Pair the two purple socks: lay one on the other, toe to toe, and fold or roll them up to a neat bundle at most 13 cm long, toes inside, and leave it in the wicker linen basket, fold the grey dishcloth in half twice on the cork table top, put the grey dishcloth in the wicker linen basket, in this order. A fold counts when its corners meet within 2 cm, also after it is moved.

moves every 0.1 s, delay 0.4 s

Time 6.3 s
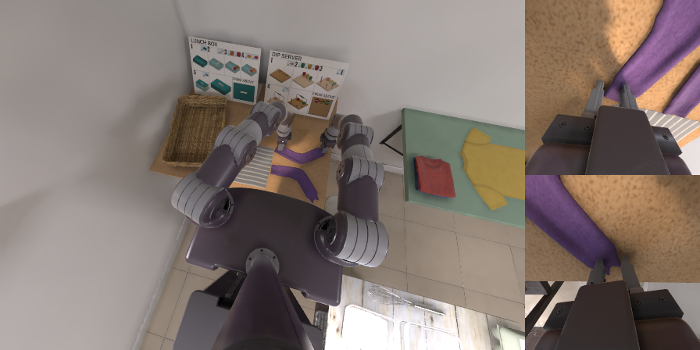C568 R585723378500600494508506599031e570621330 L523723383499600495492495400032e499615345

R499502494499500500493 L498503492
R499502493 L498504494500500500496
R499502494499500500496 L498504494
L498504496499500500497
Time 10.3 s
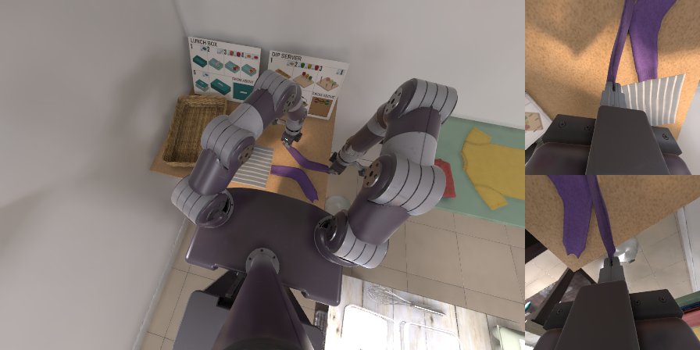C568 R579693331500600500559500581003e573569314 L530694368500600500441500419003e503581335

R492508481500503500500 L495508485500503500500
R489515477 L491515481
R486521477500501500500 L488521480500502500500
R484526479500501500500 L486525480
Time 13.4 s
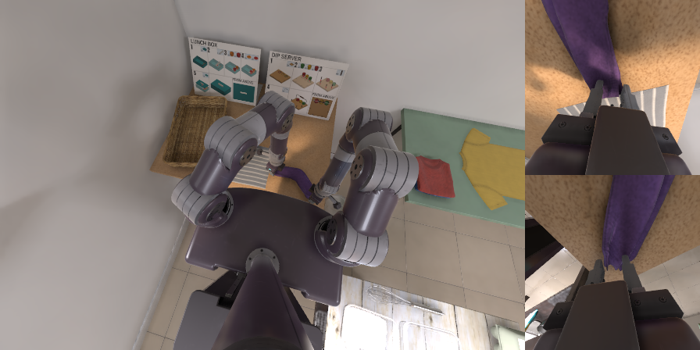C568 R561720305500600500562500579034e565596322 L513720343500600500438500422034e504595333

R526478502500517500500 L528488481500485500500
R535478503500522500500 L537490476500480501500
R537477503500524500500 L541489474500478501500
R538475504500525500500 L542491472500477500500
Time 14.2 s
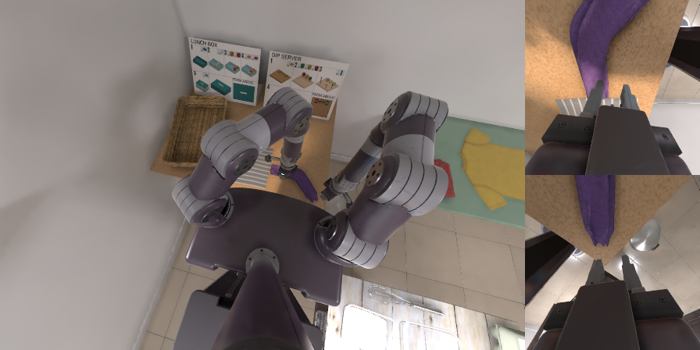C568 R573701305500600500583500555034e577575312 L526706332499600501463501407034e512582320

R536476504500524500500e510483478 L537514469503477499500
R533478503500523500500e508487482 L533515470503479499500
R530479502500520500500e506489485 L529514473503481499500
R525482502500516499500e505492489 L524510479502485499500
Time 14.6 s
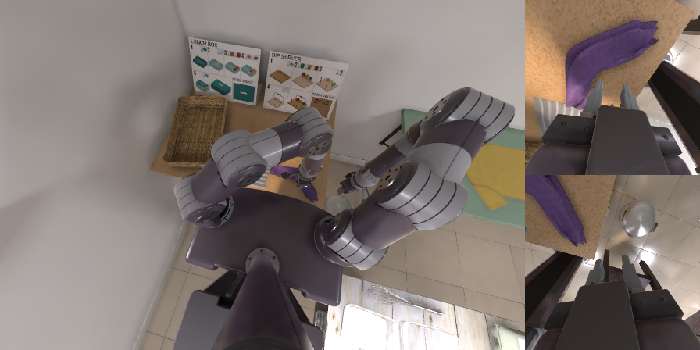C568 R590690306500600500598500521034e586563302 L544706320498600503497503400034e522584308

R518487501500512499500e504495493 L516508485501489499500
R509493501500507500500e502498496 L508504492501494499500e504507495
L503501497e504502498
hold
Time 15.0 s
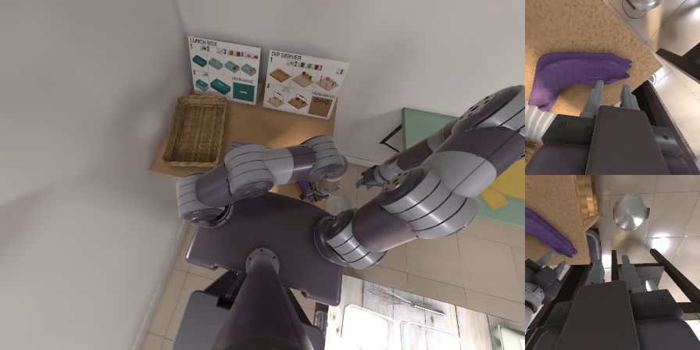C568 R605679308499600501599501487034e589555293 L559711307497600507529507405034e529592296

hold
hold
hold
L498505506500500500526
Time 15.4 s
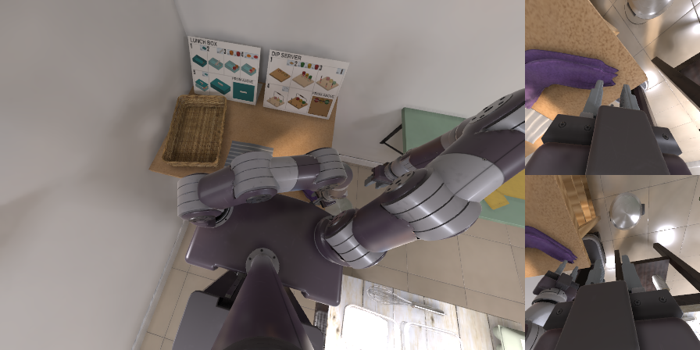C568 R610675309499600501597501475034e590554291 L563713303496600508539509408034e531595292

L497512512
L497516513
L497517510
L497514505
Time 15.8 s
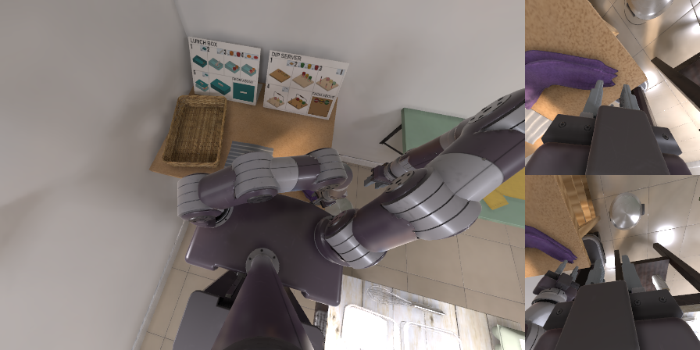C568 R610676309500600500597501475034e590554292 L564714303497600508538508408039e531596292

L498510501
L499505499
hold
hold
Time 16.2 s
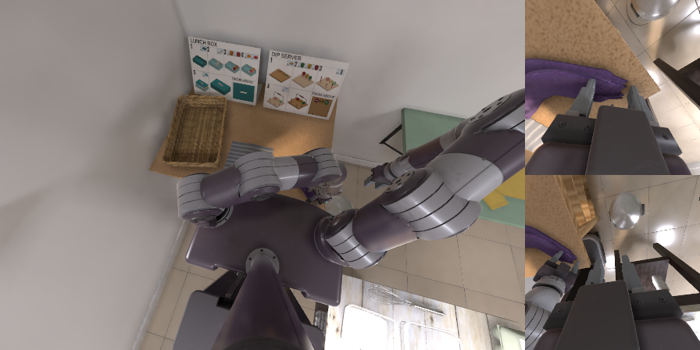C568 R610676309500600500597501475034e590554291 L563721308496600507539508408060e532602296

R500499500
hold
L499503500501500500493
L498503502
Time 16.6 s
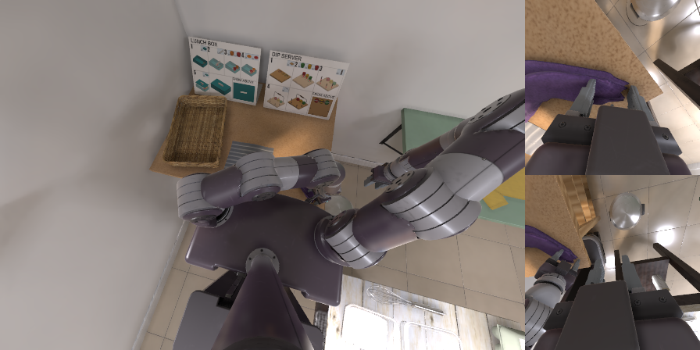C568 R610676309500600500597500475034e591554292 L563722309497600507538508408059e532604297

L496501504502499501493
L496501505503499502500
L496501504503500502493
L496501504
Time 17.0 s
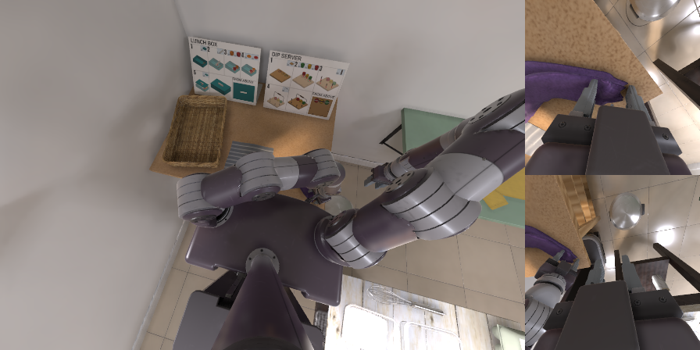C568 R610676309500600501597501475034e591554292 L563722309498600507538508408053e532604297

L496501504502500501493
L496501503503500501500
L497501503503500502493
L497501503504499502500
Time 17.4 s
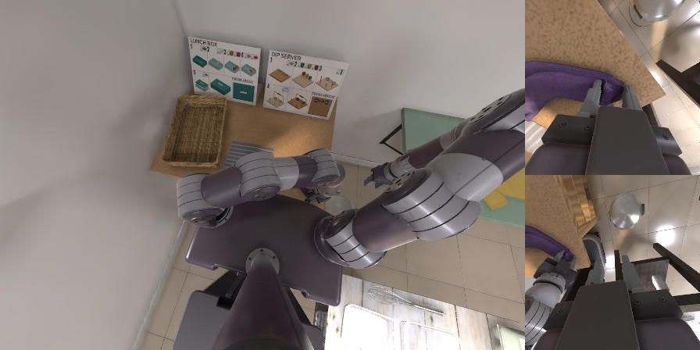C568 R610676309500600501597501475034e590554292 L562722310496599510538511408040e532604297

L497501503504499502493
L496501503503500502500
L497501504503500501493
L497501504
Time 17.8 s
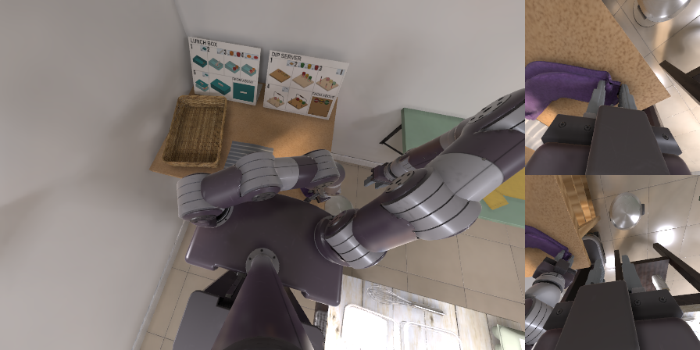C568 R610676309500600501597501475034e590554292 L562722312494599513538514409027e532605296

L497501503501500500494
L497502503
L497502503500500500497
L497502503
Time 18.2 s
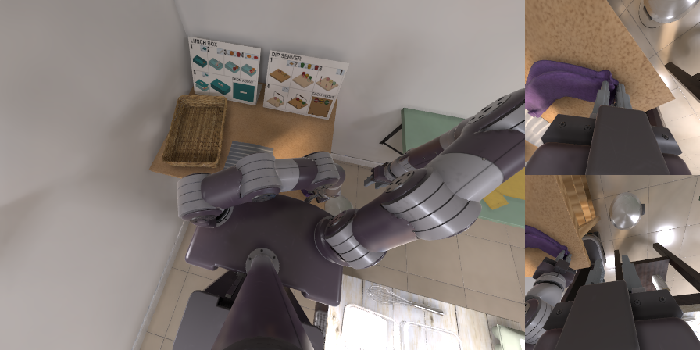C568 R610676309500600501597501475034e590554292 L561722313493598517538519409015e532605295

L497502503500500500497
L497502503
hold
hold
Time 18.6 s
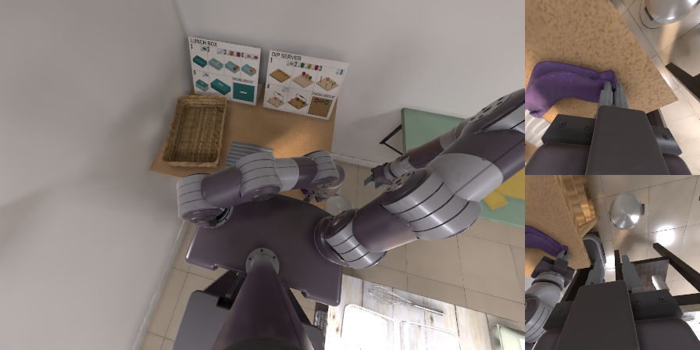C568 R610676309500600501597501475034e590554292 L561722314493598517538519409006e531605296

hold
L496492502499495499500
L493482505497489497500
L490472510493485497500
L485467513491482497500
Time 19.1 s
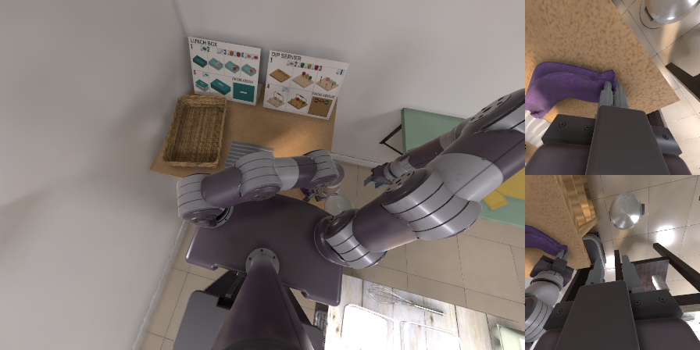C568 R610676309500600501597501475034e590554292 L560722315493598517538518409006e531605297

L478470518490481496500
L473475522489480493500
L471483525488481491500
L469490527488482490500
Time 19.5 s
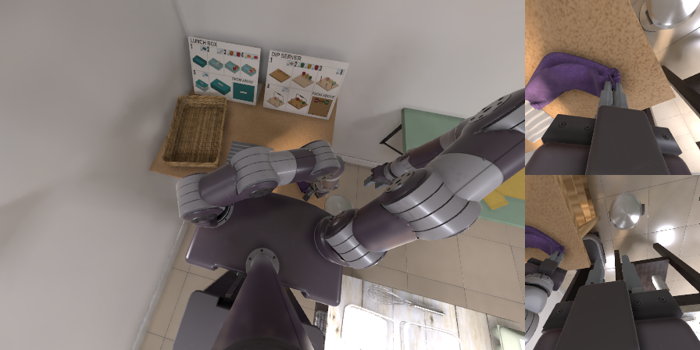C568 R610676309499600500597501475034e590554291 L558715317494599511551512415006e529597301

L469499527488482489500
L470506527488481487500
L473513524489481486500
L476519520491481485500
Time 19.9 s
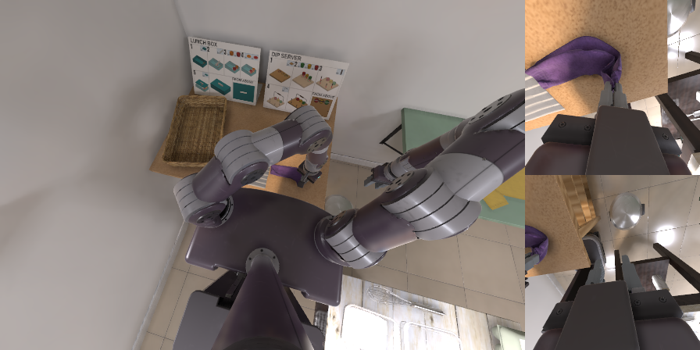C568 R610676309499600501597501475034e590554291 L547705326504600494573493432006e519585315

L482522515495482483500
L488522510500483483500
L493518505502486486500
L496514502502490490500
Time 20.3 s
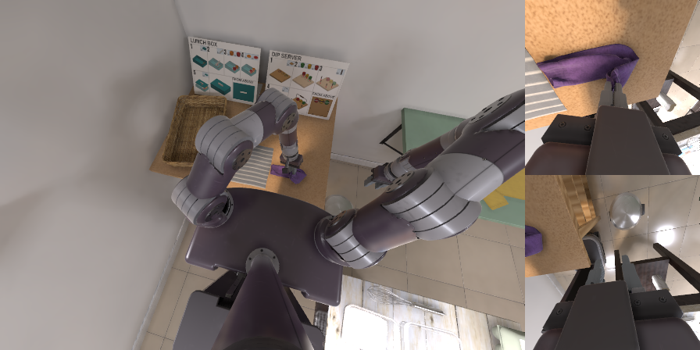C568 R610676309499600500597501475034e591554291 L535707338526594480585468459006e502589329

L498507500501494495500
L499502499
hold
hold
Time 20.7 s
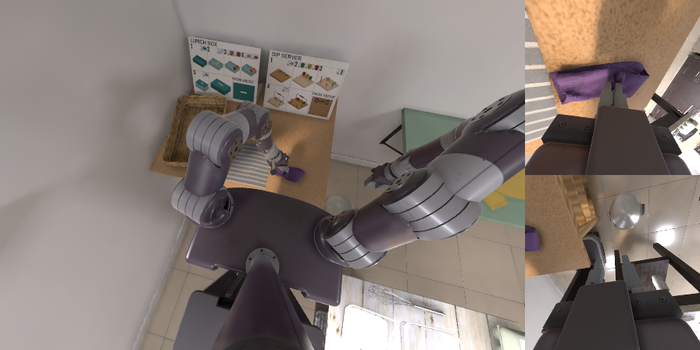C568 R610676308500600500597501475034e591554291 L529717343552584486582446481006e488603332

hold
hold
hold
hold
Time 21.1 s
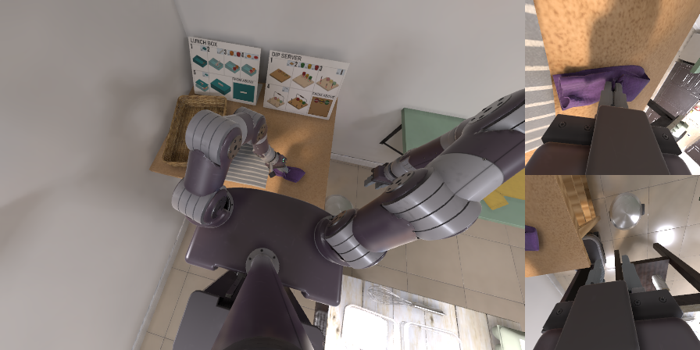C568 R610676309500600500597501475034e591554291 L529719344556582489581443485006e486606331

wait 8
L497498500500500501524
L495496500501500502500
L490493501501500504500
L486489502501500506500
L485483502502500508500
L488477502502500510500
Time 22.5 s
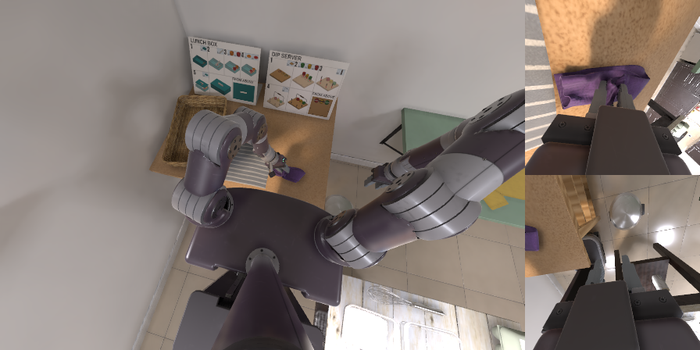C568 R610676308500600500597501475034e591554291 L528718344555583489581444484029e486605331

L495473501502501513500
L502473499503501515500
L509482496503501516500
L513493494503502516500
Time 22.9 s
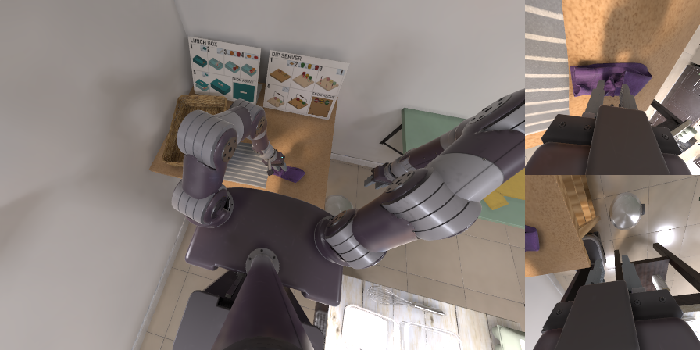C568 R610676308500600500597501475034e591554291 L523713345547588492587453483030e485598330

L515498495504502516500
L514498496503502514500
L514499495503502510500
L513499495503502509500
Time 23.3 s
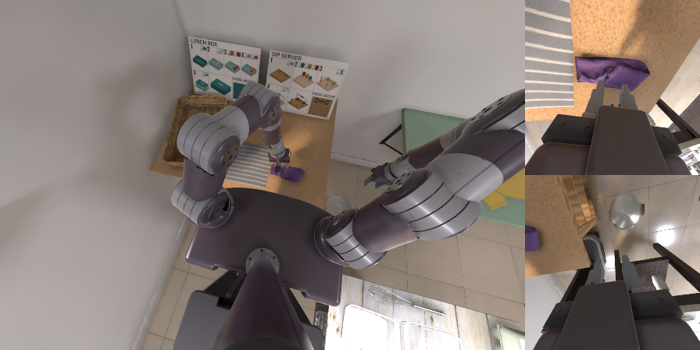C568 R610676309500600500597500475034e591554291 L525704344526596495595474481030e494584329

L512499496502501509500
L511499498503501509500
L511499498503501509500
L515503496503501509500
